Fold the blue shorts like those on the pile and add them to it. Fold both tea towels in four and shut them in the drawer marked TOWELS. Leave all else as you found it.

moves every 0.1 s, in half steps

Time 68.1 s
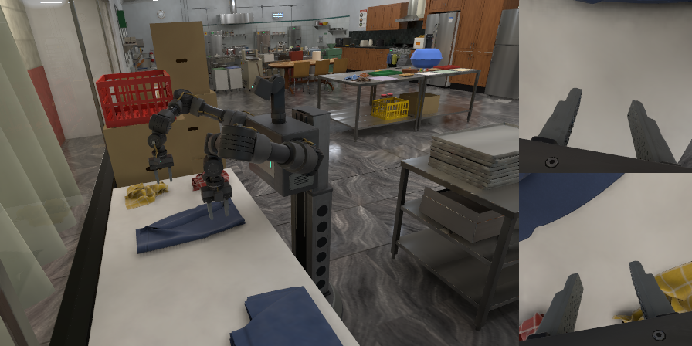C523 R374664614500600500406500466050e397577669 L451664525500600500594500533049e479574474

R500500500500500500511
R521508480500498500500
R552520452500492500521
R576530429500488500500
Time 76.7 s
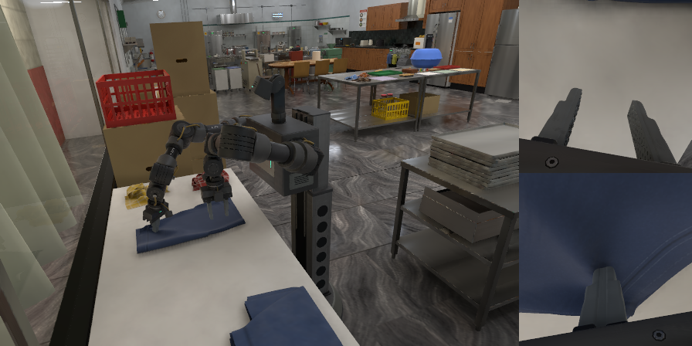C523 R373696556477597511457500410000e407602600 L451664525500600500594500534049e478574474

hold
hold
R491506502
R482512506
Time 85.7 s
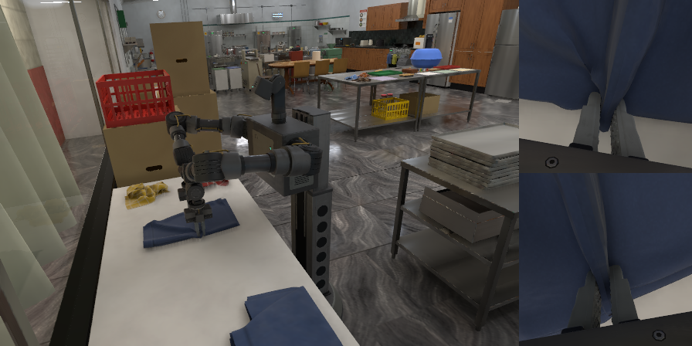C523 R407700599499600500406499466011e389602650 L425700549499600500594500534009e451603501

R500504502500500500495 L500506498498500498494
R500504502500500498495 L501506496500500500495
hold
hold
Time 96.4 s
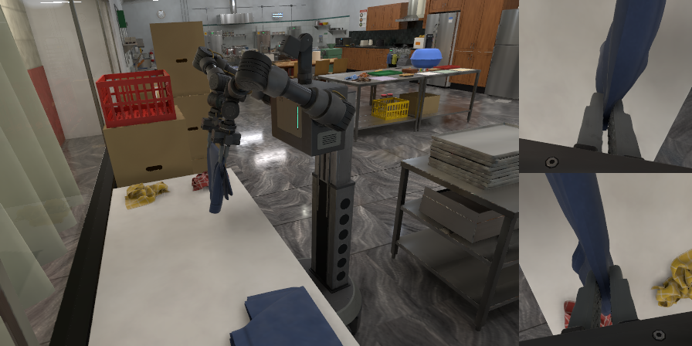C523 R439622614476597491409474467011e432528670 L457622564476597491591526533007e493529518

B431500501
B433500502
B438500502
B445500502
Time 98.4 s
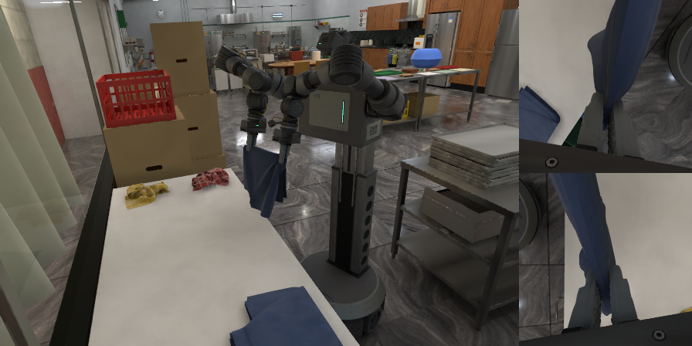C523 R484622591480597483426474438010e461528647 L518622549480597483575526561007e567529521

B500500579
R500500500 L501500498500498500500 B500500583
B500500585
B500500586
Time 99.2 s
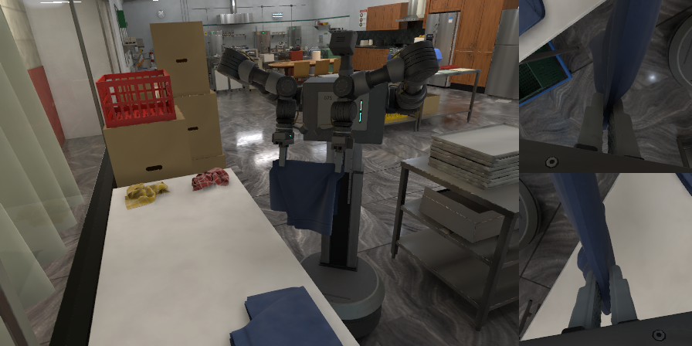C523 R518622542491597476463474411010e472528582 L568622522491597476536526590007e624529521

B500500588
B500500586
B500500583
B500500581
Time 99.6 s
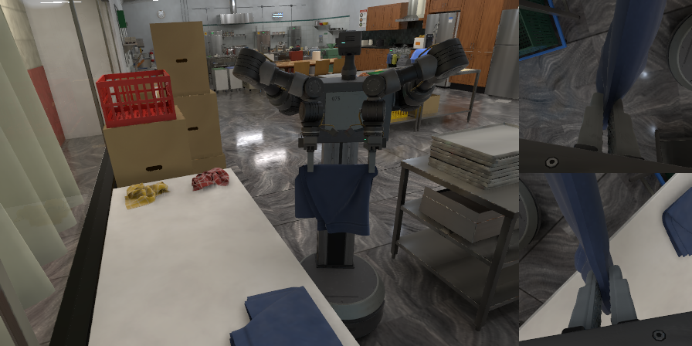C523 R543622526497597474486474404010e489528553 L597622519497597475514526596007e651529531

B500500576
B500500570
B500500567
B500500561
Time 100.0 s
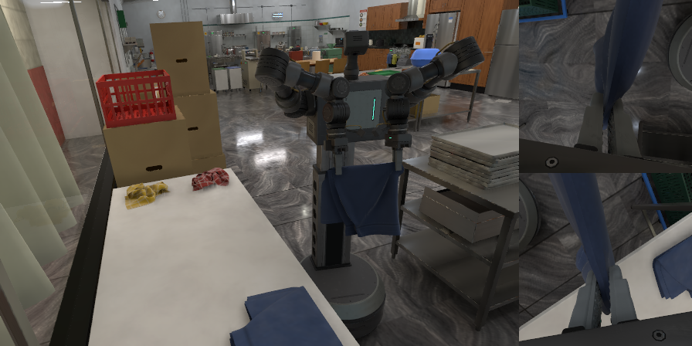C523 R566622518502597474505474404010e508528532 L620622521502597474494526596007e671529544

B500500556
R498498502 B500500548
L498498502 B500500542
B500500534
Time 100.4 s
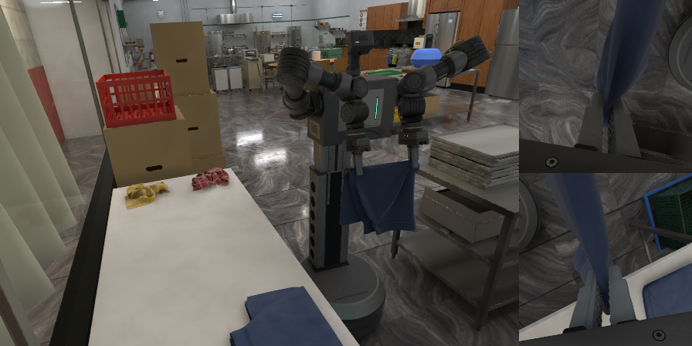C523 R582622515505597475518474405009e524528521 L635622525505597475481526595007e684529556

R496500500 B500500527
L498498500 B500500519
B500500512
R496498502 L498500500
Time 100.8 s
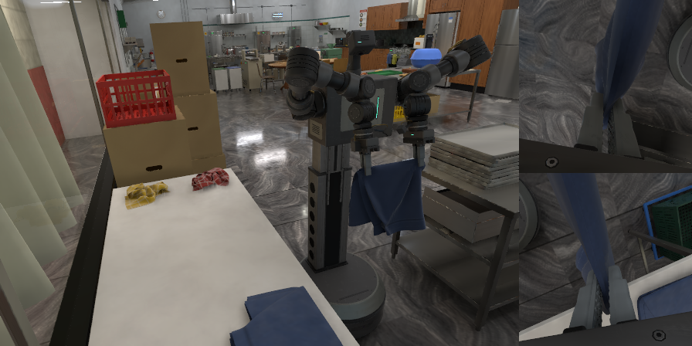C523 R588622514507597475523474406009e531528516 L640622527506597475477526594007e688529561

L498500500 B504500500
R498498502 B510500499
B518500500
B525500500
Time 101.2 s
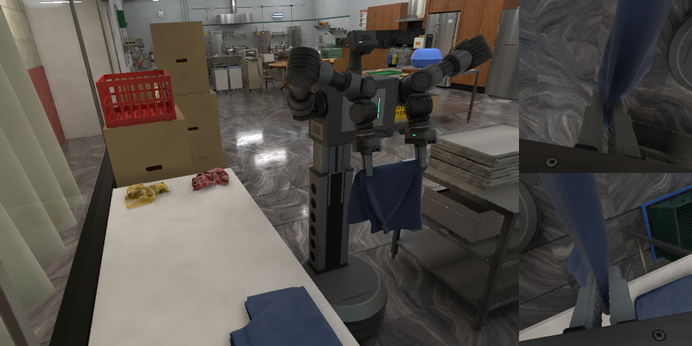C523 R589622510507596475523474406009e532528513 L641621523507597475477526594007e689529558

B532500500
B538500500
B544500501
B550500501
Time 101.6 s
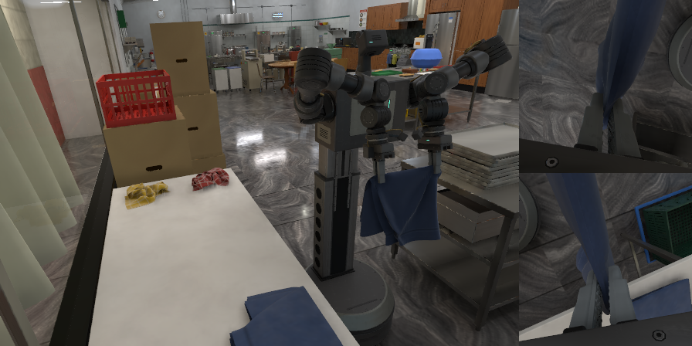C523 R594622495507597475523474406009e537528499 L647622508507597475477526594007e694529544

B555500501
B560500501
B564500501
R500500498 B569500501
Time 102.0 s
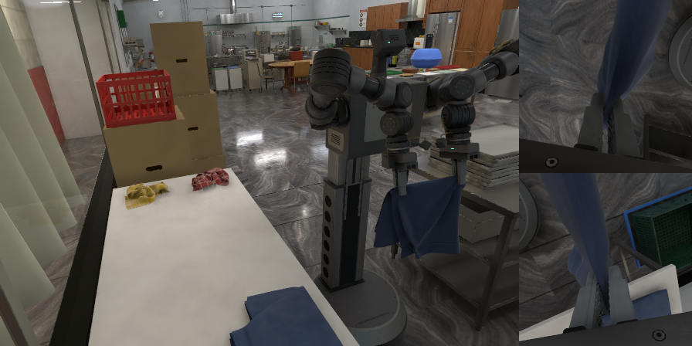C523 R603622471507597475523474406009e545528476 L655622484507597475476526594007e702529521

B571500501
B574500501
B575500501
B577500501
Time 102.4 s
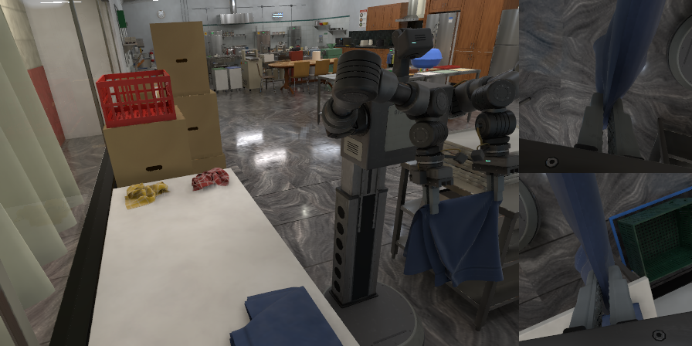C523 R613622442507597475524474406009e555528448 L665622455507597475476526594007e712529493

B577500501
B578500501
B576501501
B575501501
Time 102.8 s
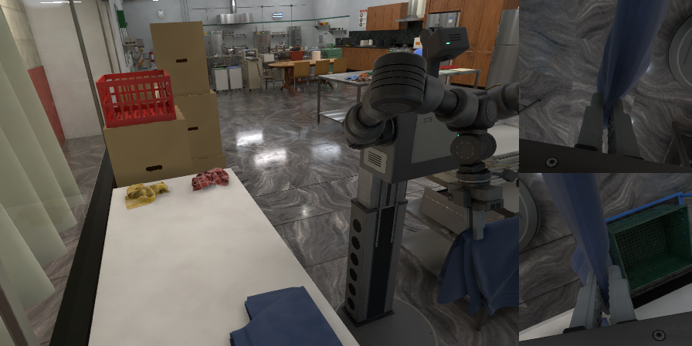C523 R624622412507597475524474406009e566528417 L677622425507597475476526594007e723529464

B572500500
B571500499
B567500501
B564500502
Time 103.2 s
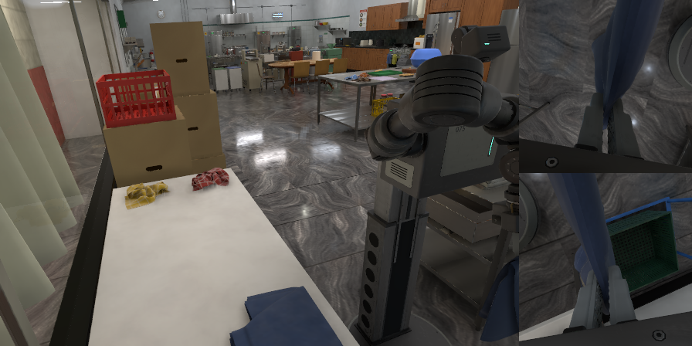C523 R634622385507597475524474406009e576528390 L686622399507597475476526594007e733529437

B559500500
B555500501
B548500501
B544500501
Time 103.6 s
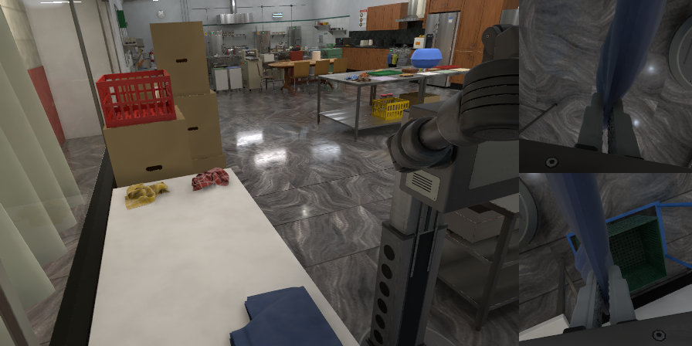C523 R642622364507597475524474406009e584528368 L694622378507597475475525593007e741529415

B537500500
B530500500
B524500500
B517500500
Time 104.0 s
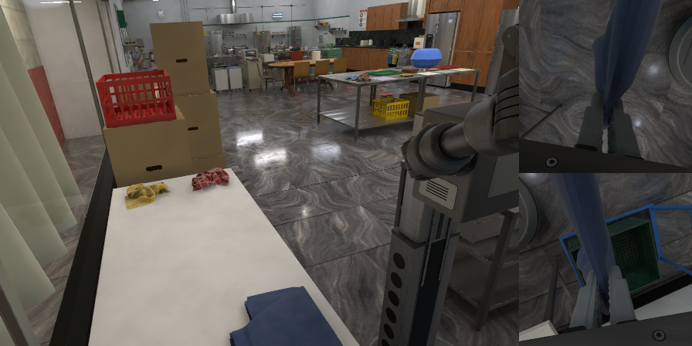C523 R646622353507597475524474406009e588528356 L698622367507597475475525594007e745529403

B510500500
hold
B500500496
B499500489
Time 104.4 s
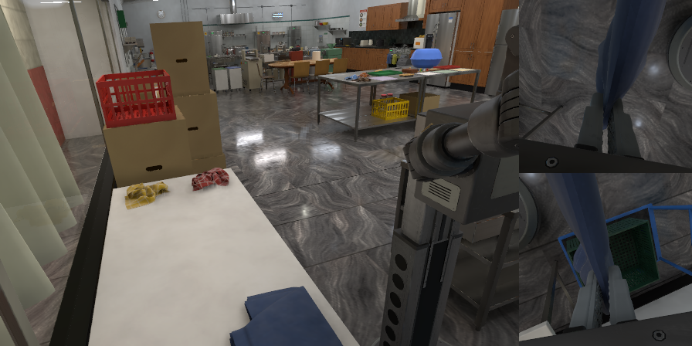C523 R645622352507597475524474406009e589528353 L698622365507597475476526594007e746529400

B500500480
B500500472
R496500498 L498500498500502500500 B500500466
B500500459
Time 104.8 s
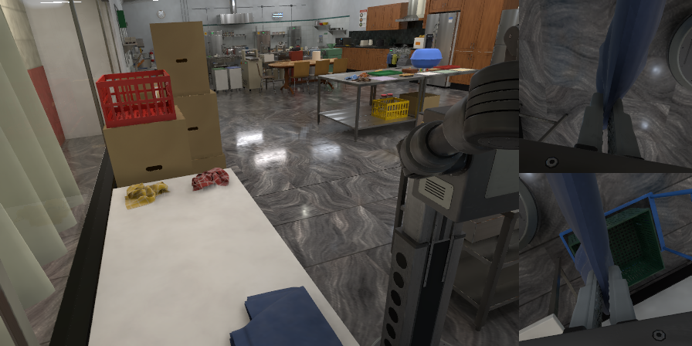C523 R635622353505597475516474405009e580528359 L689622362504597475484526595007e740529394

L498498502 B500500453
B500500447
B500500441
B500500435
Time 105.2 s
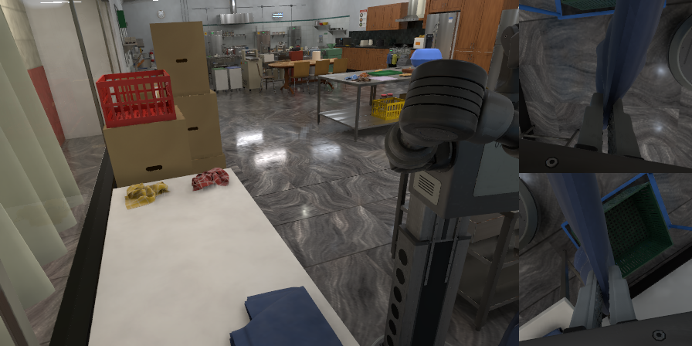C523 R617622358501597474501474403009e564528371 L671622358500597474500526597007e728529382

R496500500 L498498500 B500500431
B500500427
L498498502 B500500422
B500500419
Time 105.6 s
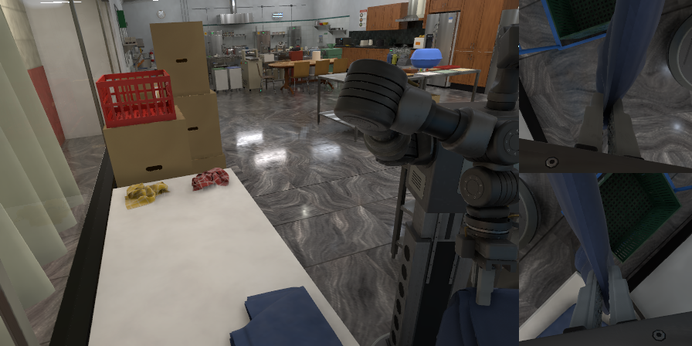C523 R593622368495597475481474405009e544529391 L645622357495597475520526595007e707529368

B500500416
B500500413
R501498502 B500500411
B500500410
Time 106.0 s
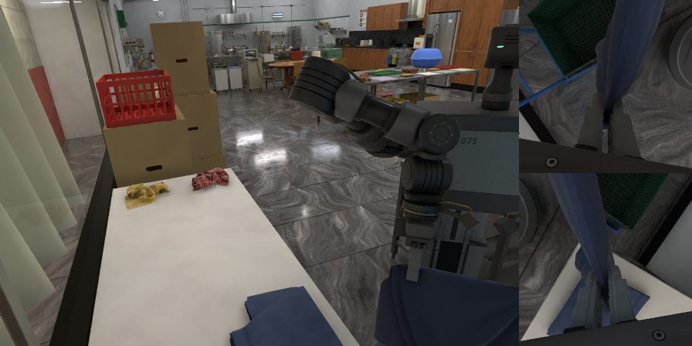C523 R568622386489597477458474413009e528528421 L617622362489597477543526587007e680529359

R499498503500502500500 B500500411
B500500410
B500500411
R501498501 B500500412
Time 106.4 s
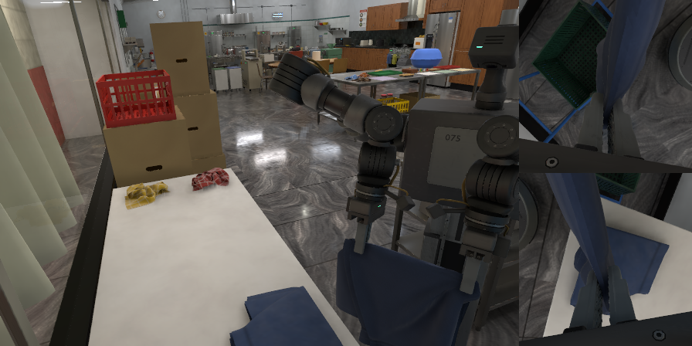C523 R549622411484597480437474427008e518528454 L590622375483597480563526573007e650529356

B500500413
B500500418
B500500419
B500500424
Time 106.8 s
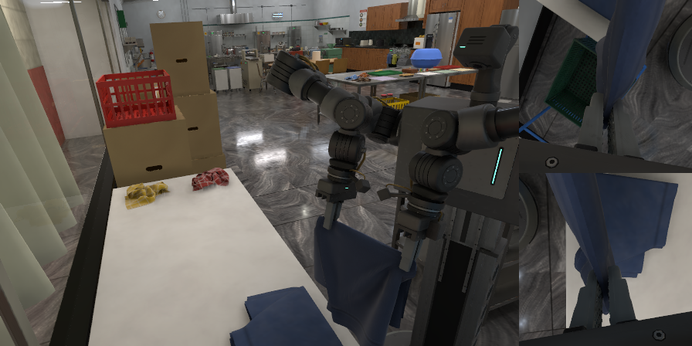C523 R537622437480597485421474444008e518528486 L569622393479597485578526556007e622529360

L503498499 B500500428
B500500433
B500500439
B500500443
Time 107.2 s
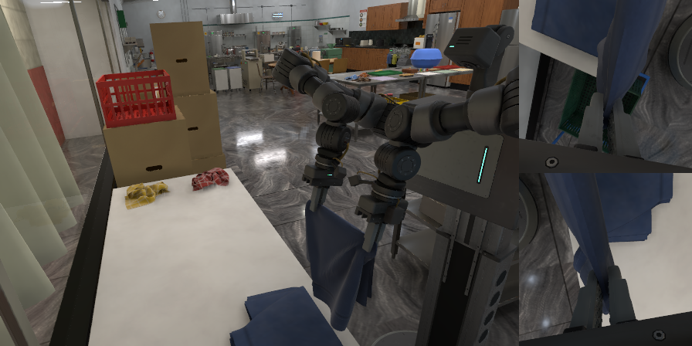C523 R533622459477597489412474459008e523528513 L555622410477597489588526541007e601529368

R503498499 B500500450
L503498499 B500500457
B500500464
R501498496 B500500470
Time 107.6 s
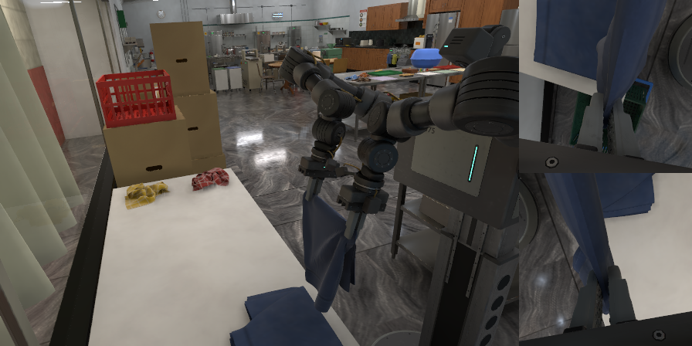C523 R532622474476597491408474470008e529528529 L549622422476597492592526530007e588529376

B500500477
B500500485
R500500498 L503500496 B500500492
hold
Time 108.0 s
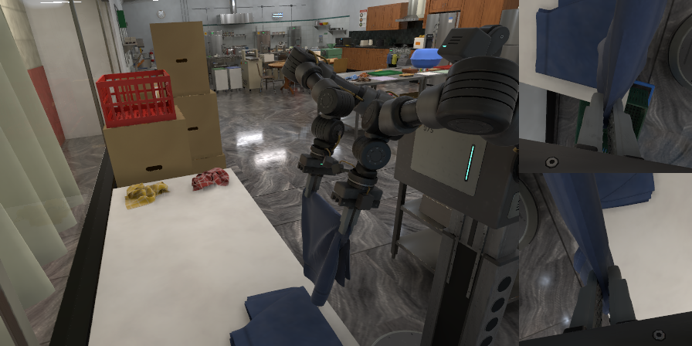C523 R532622478475597492407474474008e532528535 L547622426475597493593526526007e583529379

hold
L500498498
hold
hold
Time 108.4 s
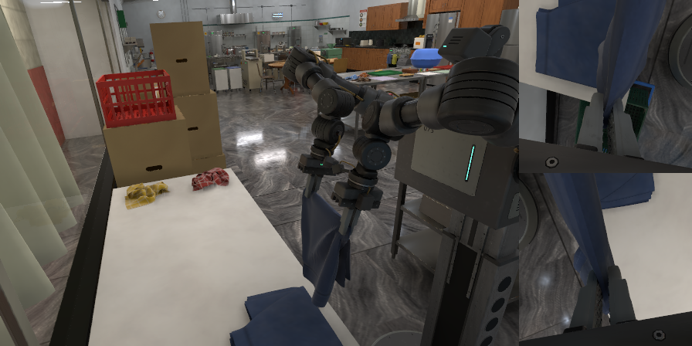C523 R532622478475597493407474474008e532528535 L547622426475597493593526526007e583529379

hold
hold
hold
E502497
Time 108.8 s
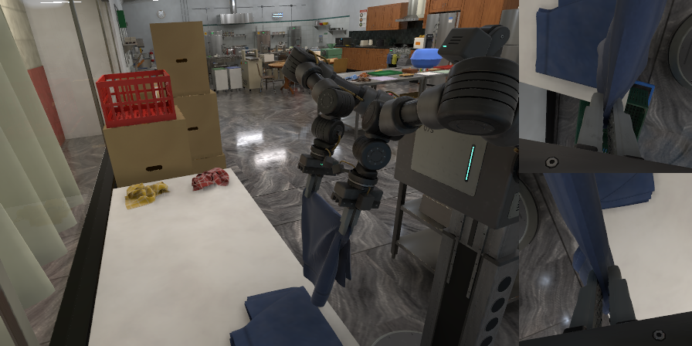C523 R532622478475597493407474474008e532528535 L547622426475597493593526526007e583529379

E515480
E534457
E549439
E546443
